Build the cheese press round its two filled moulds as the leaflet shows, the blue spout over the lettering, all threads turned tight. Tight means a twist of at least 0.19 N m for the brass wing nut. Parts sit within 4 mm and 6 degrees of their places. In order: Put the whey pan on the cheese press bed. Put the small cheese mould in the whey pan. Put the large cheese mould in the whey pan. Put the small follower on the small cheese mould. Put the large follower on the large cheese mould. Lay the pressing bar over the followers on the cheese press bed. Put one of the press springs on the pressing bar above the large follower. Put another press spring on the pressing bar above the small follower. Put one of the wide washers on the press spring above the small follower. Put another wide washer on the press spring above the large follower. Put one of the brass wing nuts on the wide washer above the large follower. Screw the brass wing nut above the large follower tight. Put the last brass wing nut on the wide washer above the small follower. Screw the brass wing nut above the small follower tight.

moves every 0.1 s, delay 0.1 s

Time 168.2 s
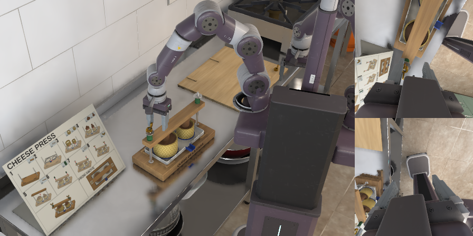C540 R619767630500600500596500472094e646662587 L487784578500600499591500459051e529670583

L509499479500489499500
L500499477500488499500
L494499479500488500500
L486499485500488500500
L480500494500488500500
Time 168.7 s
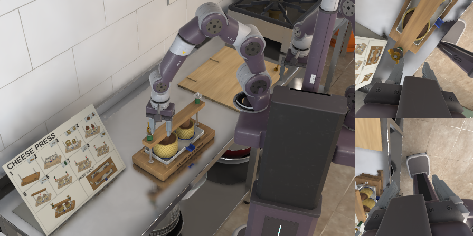C540 R620767629500600500596500472094e646662587 L486784568501600500598499480050e528672578

L479499508499489500500
L484499520499489501500
L491499526500488501500
L499499527500488501500
L508499526500489501500
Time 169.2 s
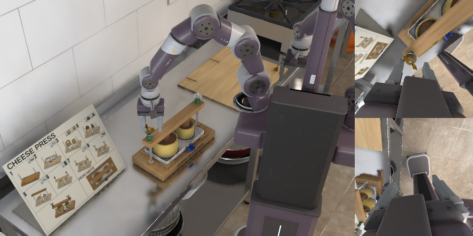C540 R619767629500600500596500472094e646662587 L479784577501600499600499502050e524673583

L516499523500489500500
L522499512501489500500
L524499499501489500500
L520499488501488500500
L512499482500488499500
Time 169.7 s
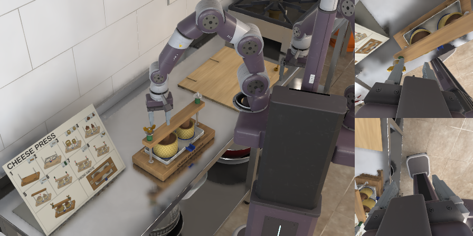C540 R620767630500600500596500472094e646662586 L488784581500600499597500523051e530670584

L504500477500489499500
L497500477500489500500
L486499484500488500500
L477499494500488500500
L477499508499489500500
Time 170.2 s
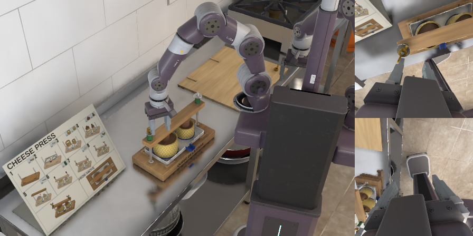C540 R620767630500600500596500472094e646662587 L484784573501600500590499544050e526672580

L481499519499489501500
L485499525500488501500
L489499527500488501500
L502499526500489501500
L515499522500489501500
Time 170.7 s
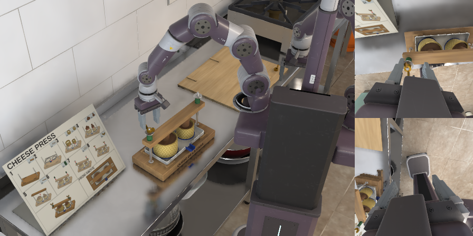C540 R619767630500600500596500472094e646662587 L477784583501600499579500561050e522674585

L521499509500489500500
L523499496501489500500
L522499488501488500500
L518499484500488499500
L507499479500488499500
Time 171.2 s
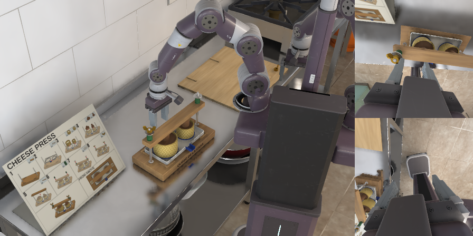C540 R620767630500600500596500472094e646662586 L487784584500600499565500576050e528671586

L495499478500488500500
L483500485500489500500
L475500495499489500500
L473499503499488500500
L475499510500488501500
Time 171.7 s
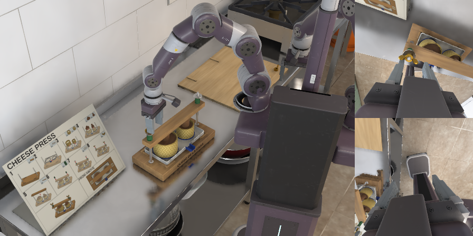C540 R620767630500600500596500472094e646662587 L479784578501600499544500590050e523674583

L481499518500489501500
L488499524500489501500
L502499523500489501500
L514499519500489501500
L521499510500489500500
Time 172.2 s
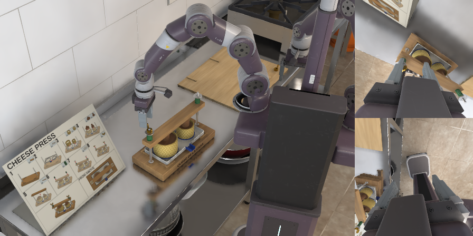C540 R619767629500600500596500472094e646662586 L475784587500600499524501597051e522675588

L522499500501488500500
L522499492501488500500
L520499486500489500500
L508499480500489500500
L494499476500488499500
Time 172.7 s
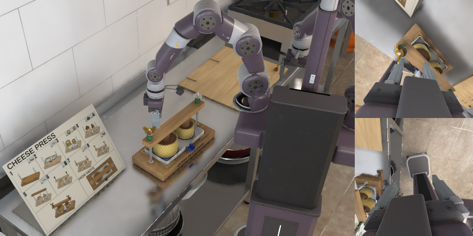C540 R620767630500600500596500472094e646662586 L484784583500600500503500600049e527672585

L483499481500488499500
L475499490500488500500
L471499497499488501500
L473499500499490501500
L491500497500494500500
